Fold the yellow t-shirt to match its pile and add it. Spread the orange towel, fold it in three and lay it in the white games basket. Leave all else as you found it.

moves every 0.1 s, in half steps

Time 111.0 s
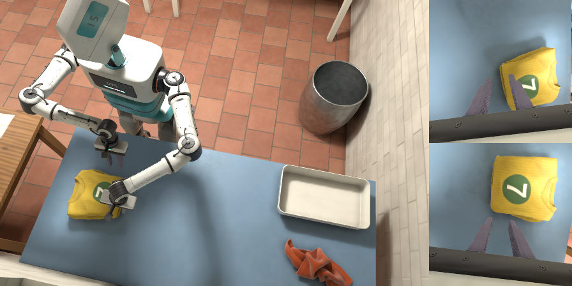C566 R391839374489597478402493519038e328759411 L400839324473596497405474518039e480771368

L500500500
hold
hold
R494500495498500500503
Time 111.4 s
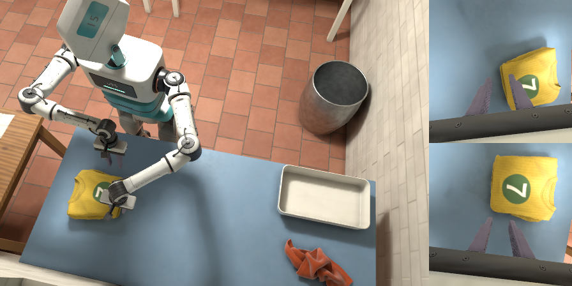C566 R391839374489597478402493518038e328759411 L400839324474596496405475518039e480771368

R487502491496500500505
R475504484496500500500
R466506475494500499509
R457506466492500499500e467498513
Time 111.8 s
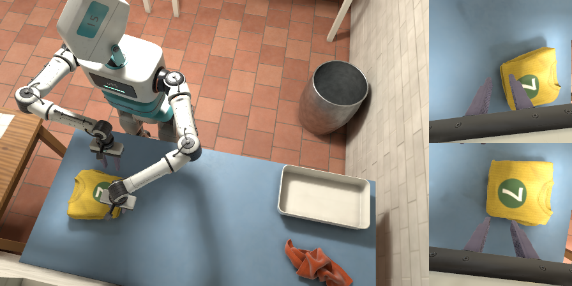C566 R386840370489596475402494519047e324760412 L400839324473596496405474518039e480771368

R451508463492500499503e464496515
R452506459490500499500
R454508460490500497504
R456510458490500497500
